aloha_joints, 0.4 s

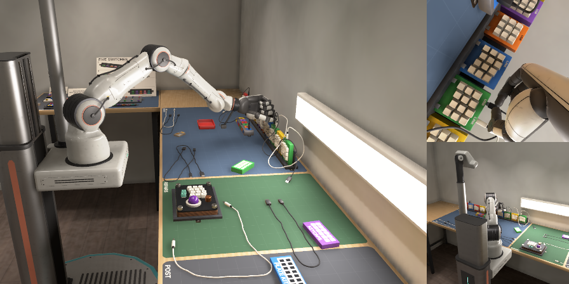R joints -36 57 73 76 -53 -115, 866 319 133, 73 -66 -19, 66 75 -6, 0, tips 26 52 156, 27 77 156, 9 64 89, -15 62 79, -32 60 72. Torso joints 498. Base. Camera 350 -1356 659, 12 93 -35, 99 -13 1
[-0.625, 0.991, 1.276, 1.324, -0.932, -2.013, 0.00, 0.026, 0.052, 0.156, 0.027, 0.077, 0.156, 0.009, 0.064, 0.089, -0.015, 0.062, 0.079, -0.032, 0.060, 0.072, 0.498, 0.000, 0.000, 0.000]

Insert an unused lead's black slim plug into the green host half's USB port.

[-0.624, 1.005, 1.266, 1.323, -0.932, -2.011, 0.00, 0.031, 0.085, 0.132, 0.032, 0.052, 0.141, 0.009, 0.064, 0.088, -0.015, 0.062, 0.078, -0.031, 0.060, 0.072, 0.498, 0.000, 0.000, 0.000]
